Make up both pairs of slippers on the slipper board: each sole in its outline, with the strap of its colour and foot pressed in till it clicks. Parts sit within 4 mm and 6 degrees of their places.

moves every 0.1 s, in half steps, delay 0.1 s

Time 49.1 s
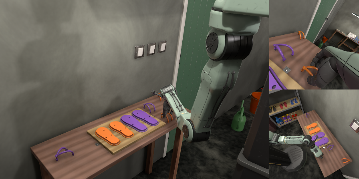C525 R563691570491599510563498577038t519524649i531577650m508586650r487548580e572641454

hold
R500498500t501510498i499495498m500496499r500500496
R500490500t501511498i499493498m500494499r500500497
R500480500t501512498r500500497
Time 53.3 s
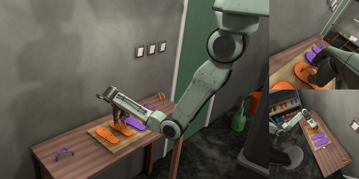C525 R487682533493599508559498581033t520528649i531577650m508584649r487552568e548637454

R500512500
R500512500
R500512500
R500514500
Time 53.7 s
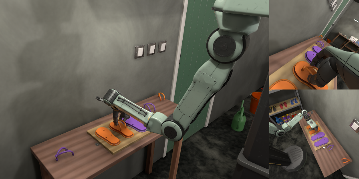C525 R487685533493599510558496581033t520528649i531577650m508584649r487552568e549637453

hold
hold
Rt501513497i499493498m500494498
Rt500504499i499498499m500498499
Rt500499500i500501500m500501500
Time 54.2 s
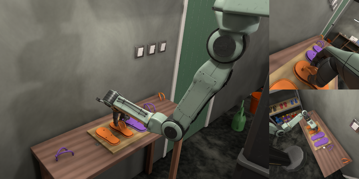C525 R487686533492599510558496581034t520528649i531577650m508584649r487552568e549637453

hold
Rt500499500i500501500m500501500
Ri500501500m500501500
Rt500497500i500503500m500503500
Rt500496500i500506500m500505500r500498503
Ri500508500r500499506
Rt500499500m500502500r500499506
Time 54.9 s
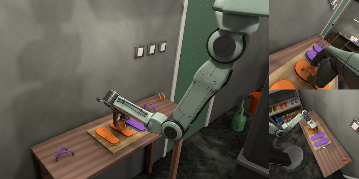C525 R487686533493599510558496581042t520524649i531582650m508588649r487552568e549637453

R500498500500500503500t500501500m500499500r500499507
R504486498504504508500m500498500r500499505
R508476494506506515500r500498505
R509478492507506516500
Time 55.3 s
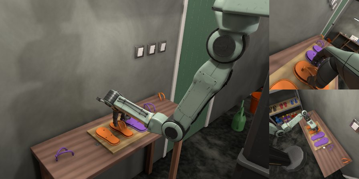C525 R487685533490599511560497580046t520523649i531588650m508589649r487550577e550638452

R508486494508506515500
R504494495
R501500498500500503500
hold
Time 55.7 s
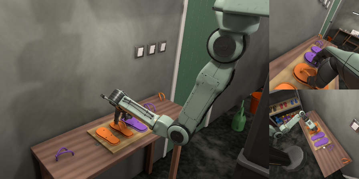C525 R488681531480597516563500578046t520523649i531588650m508589649r487548579e555639449

hold
hold
Rt499502500i500498500m500499501
Rt499505500i500494500m500496501
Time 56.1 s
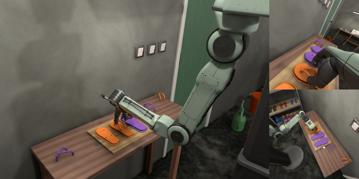C525 R488682532480597516562500578046t520523649i531588650m508589649r487548579e555639449

Rt500508500i500491500m500492500
Rt500510500i500489500m500490500
Rt500511500i500489500m500489500
Rt500510500i500494500m500489500
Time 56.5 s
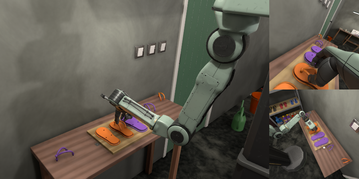C525 R488682532480597516562500578030t520531649i531579650m508582650r487548579e555639449

Rt500509500i499494500m500494500
Rt500503500i499496500m500494500
Rt500503500i500496500m500497500
Rt501511497i499493498m500493498r500500499
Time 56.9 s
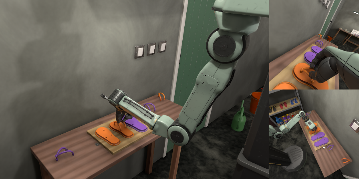C525 R488682531480597516562500578011t520541649i531571650m508572650r487548579e555639449

Rt500501500i500499500m500499500r500500501
R500508500t499500500
R500518500r500500501
R500524500t500498501m500501500
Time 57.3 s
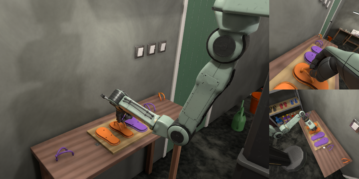C525 R488682532480597516562500578004t520545648i530568650m508568650r487548580e555639449

R501534498
R501540498i501502500
R500544500t499497501
hold
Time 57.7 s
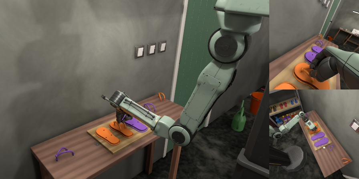C525 R488683531478596517562500578004t520545648i531568650m508569650r487548580e556639449

Rt498496501
R499528502i500502501
R499514502t498495501
R499500502t497495501i499502501
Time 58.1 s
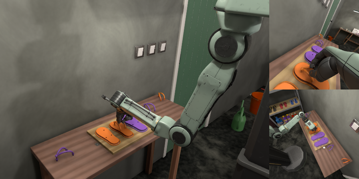C525 R488683531478596517562501578004t521545648i531568649m508569650r487548580e556640449

R499488502
R500486500t499499500
R500490500t501502500i500499500
hold
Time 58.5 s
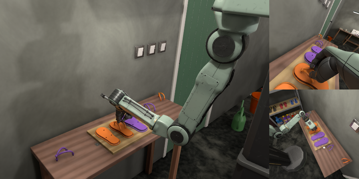C525 R488681532480597516562500578009t518541649i530570650m508569650r487548580e555640449

hold
hold
hold
R501486498t500499500i500501500m500501500
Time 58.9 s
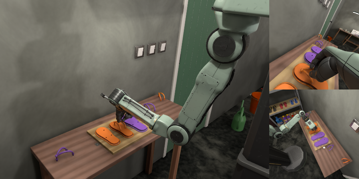C525 R488681532480597516562500578007t519543649i530569650m508569650r487548580e555639449

R498474496500498500500t500495500i500505500m500505500
R480472483500490500500t500492500i500508500m500508500
R460476467498478499500t500490500i500511500m500511500
R443484453500464497500t500489500i500511500m500511500
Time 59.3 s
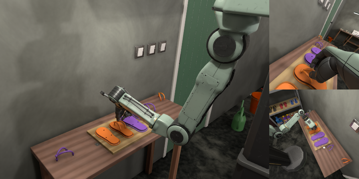C525 R486676530479597515560500580015t519539649i530573650m508573650r487548580e555639449

R435494446500454497500t500488500i500511500m500511500
R432502444498452496500t500488500i500511500m500511500
R432504444498452496500t500488500i500511500m500511500
R431504445500450497500t500489500i500511500m500511500
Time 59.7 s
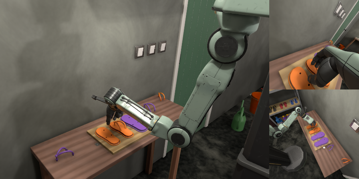C525 R473675518479597508532499595042t519526649i530587650m508587650r487548580e554640446

R432504444500450497500
R431502442500452497500
R431502442498452499500
R432504444498450499500
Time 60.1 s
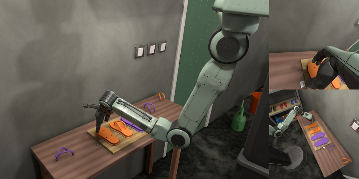C525 R457675505481598500495499600063t519515649i531597650m508597650r487548580e553639444

R431504442500450497500
R430502444501450498500
R430502444501450498500
R431502442501452498500
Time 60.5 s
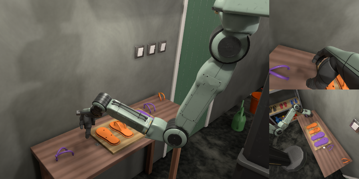C525 R442676492485599494458499591064t519515649i531597650m508598650r487548580e548638444

R429506441501454498500
R431512442500464500500
R435518446500474500500
R455522463502486501500
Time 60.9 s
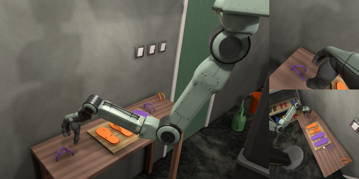C525 R427678479489599491431499572064t519515649i531597650m508598650r487548580e540635445

R475524480
R492520494499500502500
R499510502
R500504503
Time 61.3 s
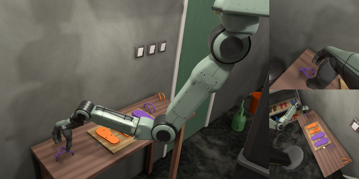C525 R421682473490599491426499567064t519515649i531597650m508598650r487548580e536634444

hold
hold
hold
R500514500
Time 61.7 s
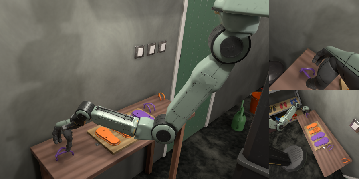C525 R421683474490599491426499567064t519515649i531597650m508598650r487548580e536634444

R502526501
R502530501
R500528500
R500520500
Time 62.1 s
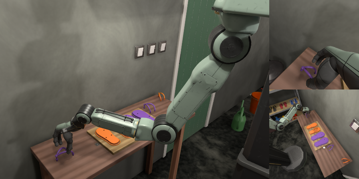C525 R421687474490599491426499567064t519515649i531597650m508598650r487548580e536634444

R500510500
hold
hold
hold
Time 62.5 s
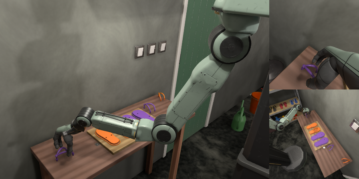C525 R421690474490599491426499567064t519515649i531597650m508598650r487548580e536634444

Rt500506500i500496500m500496500
Rt500508500i500495500m500495500
Ri500495500m500495500
Rt500505500i500495500m500495500
Rt500504500i500495500m500495500
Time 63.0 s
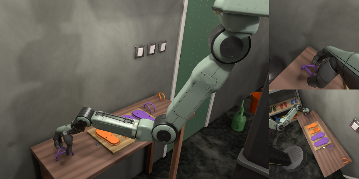C525 R421690474490599491426499567052t519522649i530593650m508593650r487548580e536634444

Rt500504500i500494500m500495500
Rt500504500i500494500m500495500
Rt500499500i500494500m500500499
Ri500494500
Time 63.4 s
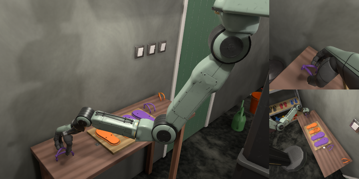C525 R421690474490599491426498567044t519524649i530586650m508589650r487548580e536634444

Ri500494500m500501500
Rt500502499i500499499
Rt501510498i500498499m500497500r500500499
Rt502517497i499495498m500494498r500500496
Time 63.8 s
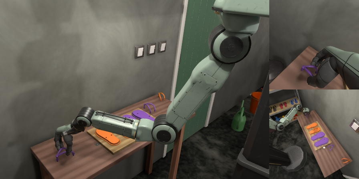C525 R421690474490599491426499567044t519523649i531582650m508590650r487548580e536634444

Rt502520496i499491498m500491497
R500496500t501517497i499490498r500500496
R500486500r500500497
R500474500r500500497
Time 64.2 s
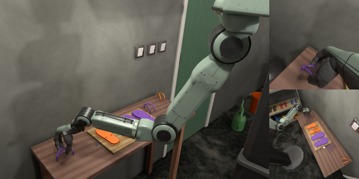C525 R421690474490599491426499567039t519527648i531582650m508588649r487548576e536634444

R501466498r500500497
R500466500r500501497
R500474500
R500484500t502517497r500501497
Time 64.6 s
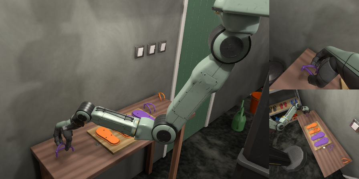C525 R421683474489599491426498567039t519527648i531582650m509588649r487549572e536634444

R500494500
Rr500501497
hold
hold
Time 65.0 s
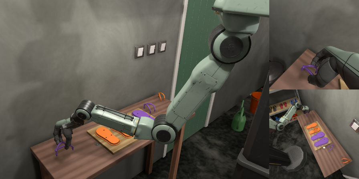C525 R421681474490599491426499567039t519527649i531582650m509588649r487550569e536634444

R509492508500502500500r500502499
R520484519500506500500
R540482536500518500500
R557482550500532500500
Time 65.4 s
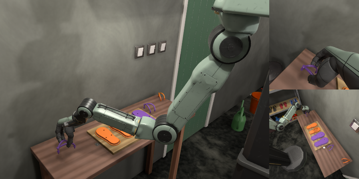C525 R424679477489599491429498570038t519527649i531582650m509588649r487552567e537634444

R566484558502542501500
R569488560503548500500
R568490562501550498500t502514497i499489497m499493499
R568490562501550498500t500507498i500495499m500495500
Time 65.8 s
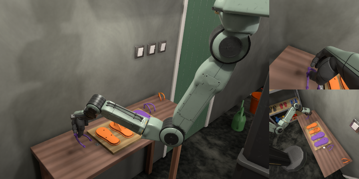C525 R438676490486599496455497589016t521542646i530573648m508581647r487552567e545637444

R568490562501550498500t500505499i500496500
R545494540501534498500t498489504i501507503m500504503r500496512
R515498513t499491504i501504503m500502503
Rt499495503i501500502m500499502
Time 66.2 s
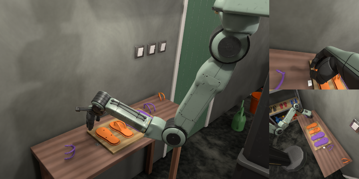C525 R450674500485599500483497598016t520542647i530573649m508580649r487549573e547638445

R498500499500500500500t500503501m500495500
R500500500t500505500i500494499m500494499r500500501
Rt500505500i500494500m500495500
Rt500505500i500494500m500495500
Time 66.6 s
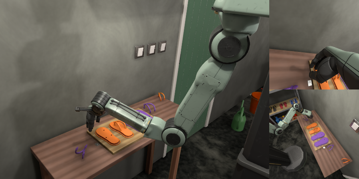C525 R450674500485599500483497598012t520542649i531569650m508575650r487548579e547638445

Ri500495500m500496500
Rt500504500i500495500m500495500
Rt500505500m500495500
Rm500495500
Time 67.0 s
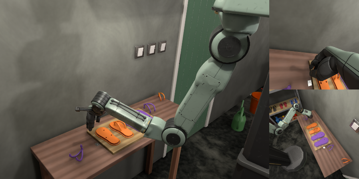C525 R450674500486599500483497598001t520546649i531563650m508570650r487548579e547638445

Rt500503500m500495500
Rm500495500
Rt500506498i499497498m500498499
Rt500510497i498495498m500498498r500501497
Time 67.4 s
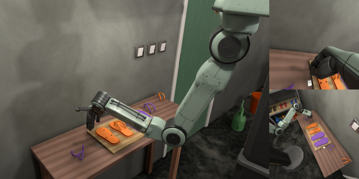C525 R450674500486599500483497598000t520549649i531562651m508564650r487548579e547638445

Rt501512496i498495498m500497498r500500496
Rt501507498i499497499m500499499
Rt501503499i499498499m499500500r500500497
R500494500t500497500i500503500m500505501r500501499
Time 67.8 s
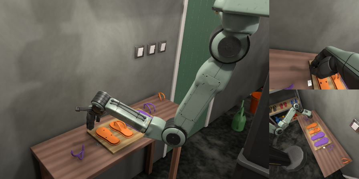C525 R450674500486599500483497598000t519552648i531562650m508564649r487548576e547638445

R500486500t500481502i502517502m500518502r500500502
R500476500t500467501i502528501m500524501r500500505
R500468500t500467500i500527500m500528500
R500466500i498520498m500518499
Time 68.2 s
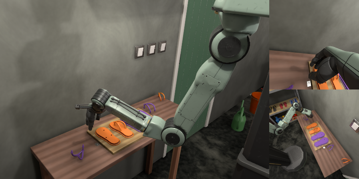C525 R450670500485599500483497598034t519530650i532582652m508583651r487548578e547638445

R500470500t500491499r500500501
R500476500
R500482500
R500488500
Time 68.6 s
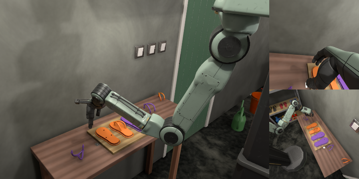C525 R450664500485599500483497598062t519515649i530597650m508597650r487549580e545637445

R500494500
hold
hold
R500488500t500504500i500498500m500498500
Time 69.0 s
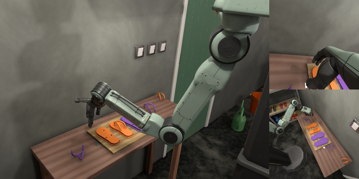C525 R450663500485599500483497598063t519515649i530597650m508597650r487549580e545637446

R499480494t500507500i500494500m500494500
R493492471497504497500t500510500i500491500m500491500
R485516446494508495500t500511500i500489500m500489500
R479534428492510494500t500511500i500489500m500489500
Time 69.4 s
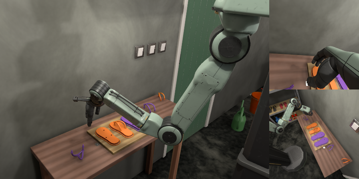C525 R449661496487599499485499599048t519523649i530590650m508590650r487549580e543636445

R477546418491512492500t500502500i500497500m500497500
R478552417489514494500t500504499i500498500m500498499r500500499
R480554421489514494500t500499500i500499500m500499500r500499500
R481554429489512494500t500504500i500495500m500495500r500499500
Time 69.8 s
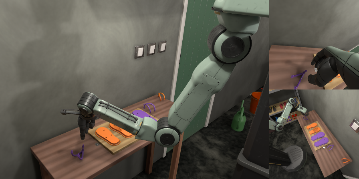C525 R444672478491599494495506600035t519530648i530583650m508584649r487549579e539635441

R483552442491508495500r500500501
R489542463494504498500i500498500m500499500r500501500
R495528481t501510498i500495499m500496499r500501497
R499516494497500500500t500500499i501500500m501500500r500500499
